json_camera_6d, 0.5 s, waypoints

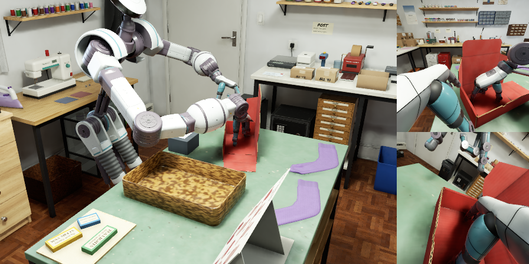R 219 30 1934, 1 91 42, 50 -37 79, 74, tips 25 -10 151, 23 115 156, 8 54 93. L 164 -149 2016, -1 99 -16, -96 4 26, 82, tips 22 13 152, 21 -124 154, 9 -54 93. Base. Camera 843, 0 -91 -41
{"right": {"position": [0.219, 0.030, 1.934], "rotation": [-0.866, -0.201, 0.457, 0.499, -0.366, 0.785], "gripper": 0.074, "thumb": [0.025, -0.010, 0.151], "index": [0.023, 0.115, 0.156], "middle": [0.008, 0.054, 0.093]}, "left": {"position": [0.164, -0.149, 2.016], "rotation": [-0.262, -0.158, -0.952, -0.965, 0.036, 0.260], "gripper": 0.082, "thumb": [0.022, 0.013, 0.152], "index": [0.021, -0.124, 0.154], "middle": [0.009, -0.054, 0.093]}, "base": [0.000, 0.000, 0.000]}

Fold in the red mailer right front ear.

{"right": {"position": [0.189, -0.033, 1.814], "rotation": [-0.773, -0.344, 0.534, 0.633, -0.352, 0.689], "gripper": 0.085, "thumb": [0.022, -0.013, 0.152], "index": [0.022, 0.129, 0.153], "middle": [0.008, 0.054, 0.093]}, "left": {"position": [0.171, -0.134, 1.982], "rotation": [-0.464, -0.023, -0.886, -0.883, -0.066, 0.464], "gripper": 0.067, "thumb": [0.022, 0.001, 0.154], "index": [0.021, -0.113, 0.155], "middle": [0.009, -0.054, 0.092]}, "base": [0.000, 0.000, 0.000]}
